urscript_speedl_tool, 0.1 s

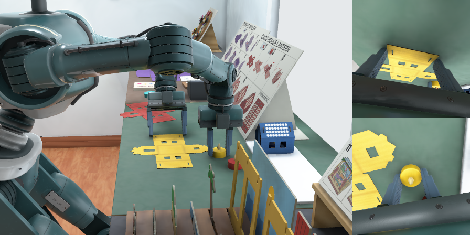R 115 446 1095, 0 100 0, 100 0 9, 36. L -25 447 1245, 6 84 -55, 99 0 10, 89. Base. Camera 462, 0 31 95, 100 0 0

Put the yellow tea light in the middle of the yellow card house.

speedl(in_tool([0.010, -0.013, -0.132, 0.00, 0.00, 0.00]), a=5) # right
rq_move(195) # right
speedl(in_tool([0.000, 0.000, 0.000, 0.00, 0.00, 0.00]), a=5) # left
rq_move(54) # left
set_base([0.000, 0.000, 0.00])
